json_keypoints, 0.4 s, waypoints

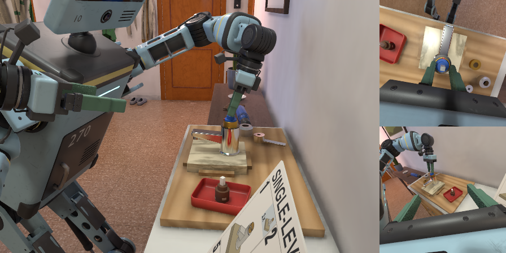R 329 -263 325, 56 78 -29, 81 -58 1, 110. L 495 143 189, -30 -5 -95, -16 99 -1, 32. Base. Camera 621 -723 470, -26 90 -36, 96 28 -1
{"right": {"points": [261.9, -356.5, 359.6, 276.4, -225.5, 324.4, 381.9, -301.5, 325.1]}, "left": {"points": [530.2, 149.0, 303.5, 490.6, 168.2, 188.9, 498.6, 116.9, 189.3]}, "base": [0.0, 0.0, 0.000]}

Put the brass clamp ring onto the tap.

{"left": {"points": [528.7, 155.1, 329.4, 488.7, 173.9, 214.8, 496.8, 122.5, 215.4]}, "base": [-0.2, 0.2, 0.000]}
